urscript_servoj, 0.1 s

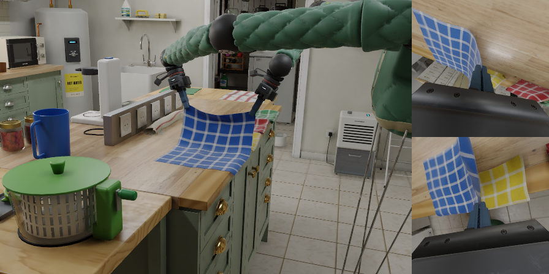R joints 99 56 -125 137 44 -57 100, 589 -192 1049, 43 18 -89, -1 -98 -20, 2. L joints 86 -9 -107 41 112 -101 -129, 864 -193 1053, -42 19 -89, -1 -98 -21, 2. Torso joints 856. Base. Camera 265 1320 1400, 31 -91 -28, -94 -33 2
servoj([1.7294, 0.9844, -2.1761, 2.3966, 0.7620, -0.9972, 1.7378]) # right
rq_move(251) # right
servoj([1.5060, -0.1625, -1.8722, 0.7180, 1.9468, -1.7584, -2.2437]) # left
rq_move(251) # left
set_torso([0.856])
set_base([0.000, 0.000, 0.0000])

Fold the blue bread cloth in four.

servoj([1.7279, 0.9453, -2.1646, 2.3976, 0.7714, -1.0384, 1.7588]) # right
rq_move(255) # right
servoj([1.5111, -0.1234, -1.8564, 0.7703, 1.9501, -1.7407, -2.2374]) # left
rq_move(255) # left
set_base([0.000, 0.000, 0.0015])
